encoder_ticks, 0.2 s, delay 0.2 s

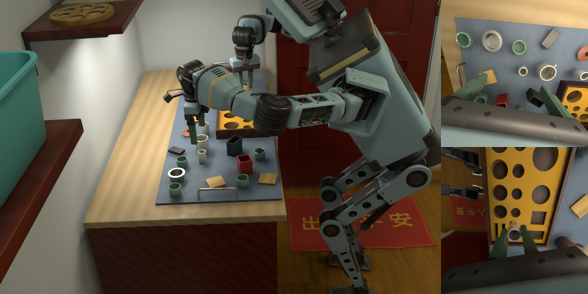R joints 138 29 -90 106 -75 94 -38, 469 -98 131, 0 -1 -100, 91 42 -1, 27. L joints 140 48 -94 83 101 -100 35, 573 328 155, 0 -1 -100, -1 -100 1, 110. Torso joints 319. Base. Camera 204 1681 931, 18 -84 -52, -98 -17 -7
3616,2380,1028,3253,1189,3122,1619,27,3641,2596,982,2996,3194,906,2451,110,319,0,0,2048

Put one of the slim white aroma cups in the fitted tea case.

3569,2363,1004,3268,1138,3080,1644,0,3641,2597,982,2995,3194,907,2450,110,319,0,0,2048
